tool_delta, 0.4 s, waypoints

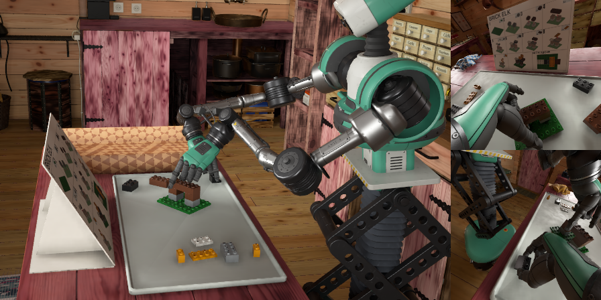R -3 683 1782, 33 94 10, 27 1 -96, 15, tips 14 26 124, 15 66 125, 6 45 63, -10 43 56, -22 42 51. L -90 630 1594, -27 94 20, 62 1 78, 71, tips 15 12 123, 15 -106 124, 6 -43 74, -10 -40 66, -21 -39 60. Base. Camera 711, 1 32 95, 100 -4 0

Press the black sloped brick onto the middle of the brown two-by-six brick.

R501505485499500503486t502524493i504476491m500500500r500500500l500500500 L496492474504502491473t500483498i500521493m500500500r500500500l500500500 B500500500
